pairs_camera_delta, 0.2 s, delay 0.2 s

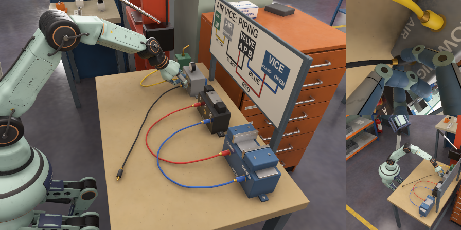R 51 -141 1186, 60 51 62, 77 -59 -26, 20, tips 0 28 102, 11 -2 140, -15 -1 142. Base. Camera 711, 1 -76 -64

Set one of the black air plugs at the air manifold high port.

position x=-2 y=+1 z=+1 rotation rx=+0.0 ry=+0.0 rz=-0.1 grip=-15 thumb thumb_x=+0 thumb_y=+0 thumb_z=+0 index index_x=-14 index_y=+2 index_z=-5 middle middle_x=+16 middle_y=+1 middle_z=-6 | base forward=+0 left=+0 turn_left=+0.0
